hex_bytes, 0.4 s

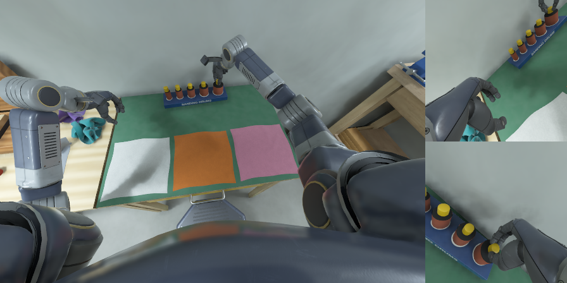R 29 475 616, -1 100 1, -28 -1 96, 13, tips 15 33 124, 24 61 125, 6 62 125, -10 43 56, -22 41 51. L -363 423 349, 0 100 0, -3 0 -100, 40, tips 15 -19 124, 24 -74 126, 6 -74 125, -10 -40 66, -21 -39 60. Base. Head -8 61. Camera 1394, 0 87 49, 100 0 0

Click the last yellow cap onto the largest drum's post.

8087FD859800800800FFF80E8637B97F97C97DC7FA7D37E6800800800800800800800800800800800800932800800800800800800800800800800800800800800800800800800800800
